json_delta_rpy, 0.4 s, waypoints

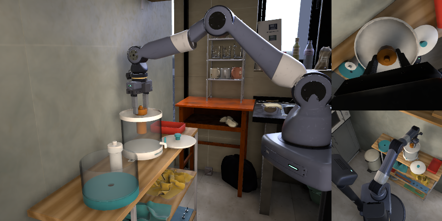R 549 -369 188, 0 1 -100, -77 -64 0, 52. Camera 700 649 424, -24 -94 -23, -97 25 -2

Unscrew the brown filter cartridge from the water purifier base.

{"arm": {"position": {"x": -0.1, "y": -0.4, "z": 0.2}, "grip": 0.57}}
